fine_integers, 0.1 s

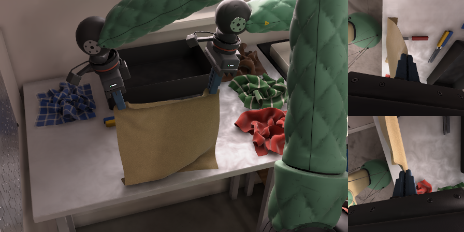R 565 334 226, -4 19 -98, 98 20 0, 2. L 521 577 226, 5 -18 -98, 98 20 1, 2. Camera -356 519 943, 75 -7 -66, -9 -100 0
56539,33371,22556,-18909,-23096,-1798,190,52143,57748,22629,18831,23144,-1703,175

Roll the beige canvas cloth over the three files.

56096,32957,26022,-18727,-22995,-2053,57,51472,57275,26124,18702,23001,-2015,0
